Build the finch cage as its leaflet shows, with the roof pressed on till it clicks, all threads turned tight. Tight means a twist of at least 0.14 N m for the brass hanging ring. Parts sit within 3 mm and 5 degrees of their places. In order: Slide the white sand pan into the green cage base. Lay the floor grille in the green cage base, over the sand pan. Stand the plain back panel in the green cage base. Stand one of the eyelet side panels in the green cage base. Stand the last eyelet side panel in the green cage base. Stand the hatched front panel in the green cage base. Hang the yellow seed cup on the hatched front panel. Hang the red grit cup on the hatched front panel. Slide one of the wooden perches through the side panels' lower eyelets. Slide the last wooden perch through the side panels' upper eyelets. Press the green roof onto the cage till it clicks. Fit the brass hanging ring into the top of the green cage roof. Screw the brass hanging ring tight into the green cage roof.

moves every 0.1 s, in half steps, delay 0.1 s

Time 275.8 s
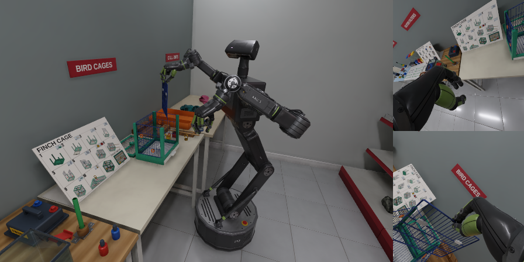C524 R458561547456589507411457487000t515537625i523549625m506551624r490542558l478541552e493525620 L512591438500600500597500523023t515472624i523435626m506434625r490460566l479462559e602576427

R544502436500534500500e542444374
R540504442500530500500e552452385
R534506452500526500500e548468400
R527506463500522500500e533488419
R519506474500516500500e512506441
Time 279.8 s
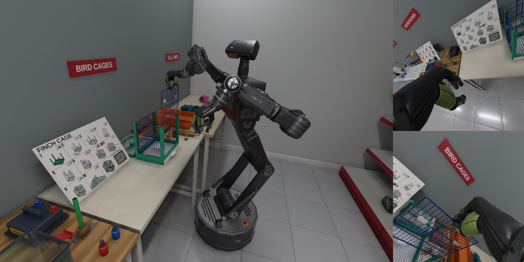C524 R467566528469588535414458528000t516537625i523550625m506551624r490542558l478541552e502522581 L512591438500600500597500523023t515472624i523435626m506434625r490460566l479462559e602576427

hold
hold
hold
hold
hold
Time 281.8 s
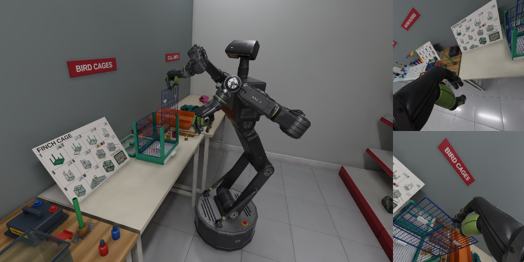C524 R467566528469589534413459527000t515537625i523550625m506551624r490542558l478541552e502522581 L512591438500600500597500523023t515472624i523435626m506434625r490460566l479462559e602576427

R506496501502496500500
hold
hold
R503498503500498498500
hold
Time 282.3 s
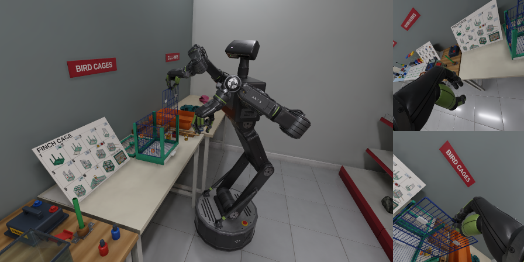C524 R468565528468588535413458525000t515537625i523550625m506551624r490542558l478541552e502522581 L512591438500600500597500523023t515472624i523435626m506434625r490460566l479462559e602576427

hold
hold
hold
R503496503
hold
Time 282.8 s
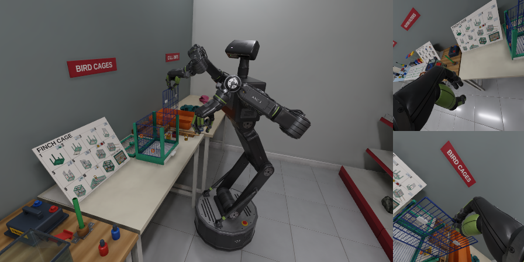C524 R468565528468588535412459524000t515537625i523550625m506551624r490542558l478541552e502522581 L512591438500600500597500523023t515472624i523435626m506434625r490460566l479462559e602576427

hold
hold
hold
hold
hold
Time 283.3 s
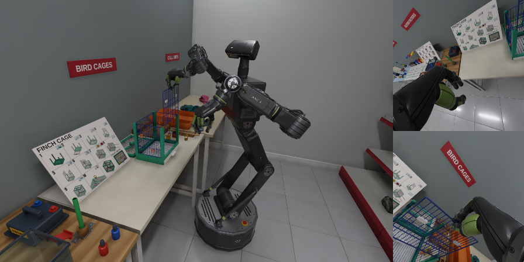C524 R468565527468588535412459524000t515537625i523550625m506551624r490542558l478541552e502522581 L512591438500600500597500523023t515472624i523435626m506434625r490460566l479462559e602576427

hold
hold
hold
hold
R501498504
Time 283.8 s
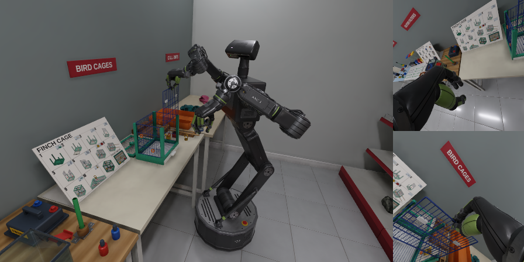C524 R468565527468588535412459524000t515537625i523550626m506551624r490542558l478541552e502522581 L512591438500600500597500523023t515472624i523435626m506434625r490460566l479462559e602576427

R501500504
hold
R501500502
R501500502500502500500
R501500502
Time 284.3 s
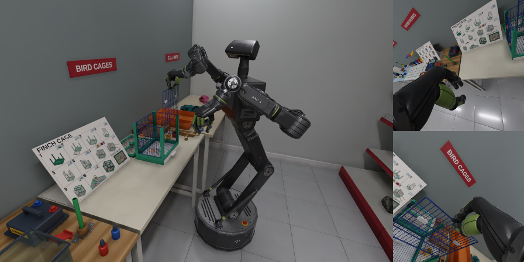C524 R468566528468588535412459525000t515537625i523550626m506551624r490542558l478541552e502522581 L512591438500600500597500523023t515472624i523435626m506434625r490460566l479462559e602576427

R501500504
hold
R501500504
R501502502
R501506502
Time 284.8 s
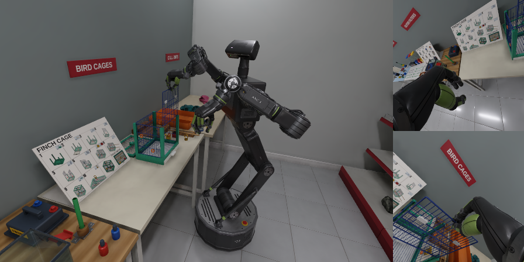C524 R467567528469588535412459525000t515537625i523550626m506551624r490542558l478541552e501523581 L512591438500600500597500523023t515472624i523435626m506434625r490460566l479462559e602576427

R503510503
R503510503
hold
hold
hold
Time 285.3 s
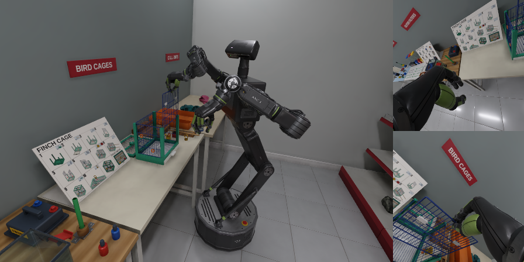C524 R467569528469588535412459525000t515537625i523550626m506551624r490542558l478541552e501524581 L512591438500600500597500523023t515472624i523435626m506434625r490460566l479462559e602576427

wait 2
R499512504
R495528505500500498500e485524494
R495546503
R497560503
R501576502
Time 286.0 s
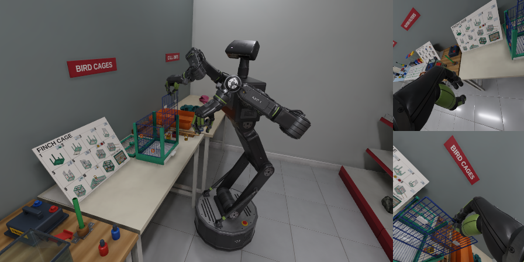C524 R466577528469589535412460525000t515537625i523550626m507551624r490542558l478541552e497529580 L512591438500600500597500523023t515472624i523435626m506434625r490460566l479462559e602576427

R503586503e471558483
R504590501e471564483
R504592501e475566482
R503588503e480566481
R503584503e483566484
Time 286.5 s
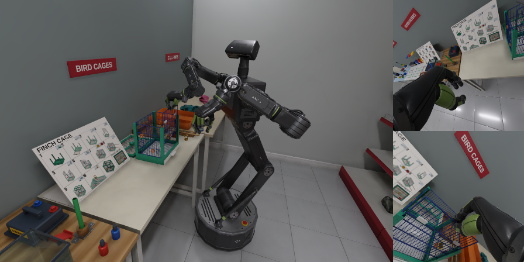C524 R466601527469588535412460525000t515537625i523550626m507551624r490542558l478541552e490546576 L512591438500600500597500523023t515472624i523435626m506434625r490460566l479462559e602576427

R501568502e489554487
R501550502e492544490
R503534503
R503524503
R502510500
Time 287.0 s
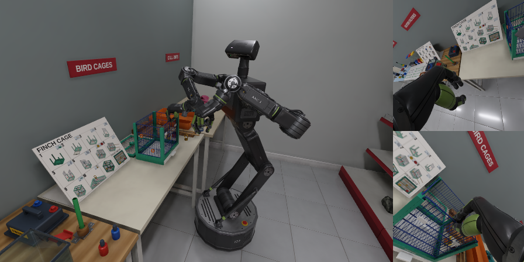C524 R466616528469588535412460525000t515537625i523550626m507551624r490542558l478541552e488556574 L512590438500600500597500523023t515472624i523435626m506434625r490460566l479462559e602576427

hold
R503498503
hold
Rt501507498m499497499
Rt500502499m500499499
Rt500499500i500501500m500501500
Rt500497500i500503501m500503500
Rt500495500i500509502m500505500
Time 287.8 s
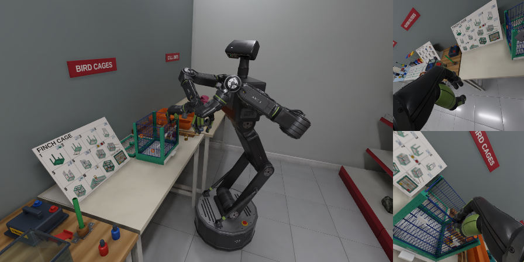C524 R466617527469588535412460525000t515536625i523550626m506552624r490542558l478541552e488556574 L512591438500600500597500523023t515472624i523435626m506434625r490460566l479462559e602576427

Rt500492500i501516501m500508501r500498503l500499503
Rt500497500i500512500m500507501r500498504
Ri500506499r500498504
Ri500500498r500498503l500500502
Rm500501500r500499503
